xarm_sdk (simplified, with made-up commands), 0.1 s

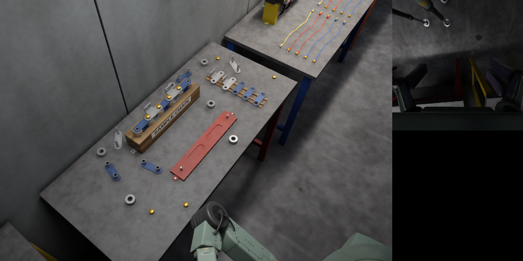R 297 298 157, 0 0 -100, 0 100 0, 120. Base. Camera 339 323 1259, 41 -41 -81, -71 -70 0
arm.set_servo_cartesian([296.9, 298.1, 157.1, 180.0, 0.0, 180.0])
arm.set_gripper_position(850)
base.move(0.0, 0.0, 0.0)

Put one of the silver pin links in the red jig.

arm.set_servo_cartesian([296.9, 298.1, 177.1, 180.0, 0.0, 180.0])
